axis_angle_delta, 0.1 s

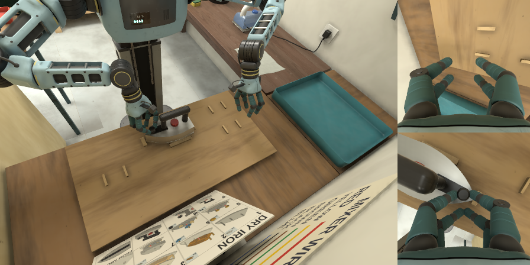R 387 -141 884, 31 15 -94, 44 -90 0, 16, tips 18 -17 131, 19 16 131, -19 7 127, -19 -7 127. L 503 230 935, 42 0 -91, -91 0 -42, 40, tips 19 28 131, 19 -28 131, -19 -28 131, -19 28 131. Base. Camera 803 -249 1507, -42 36 -83, 49 86 13

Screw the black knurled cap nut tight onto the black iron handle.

right position: 0.0 0.1 0.1; rotation: 0.14 0.03 -0.99 1.7; gripper: 1.8; thumb: 0.0 -0.2 0.0; index: 0.0 0.2 0.0; middle: 0.0 0.2 0.0; ring: 0.0 -0.2 0.0
left position: 0.0 0.0 0.0; rotation: -0.98 -0.21 -0.08 0.1; gripper: 4.0; thumb: 0.0 0.0 0.0; index: 0.0 -0.1 0.0; middle: 0.0 -0.1 0.0; ring: 0.0 0.0 0.0
base: 0.0 0.0 0.0
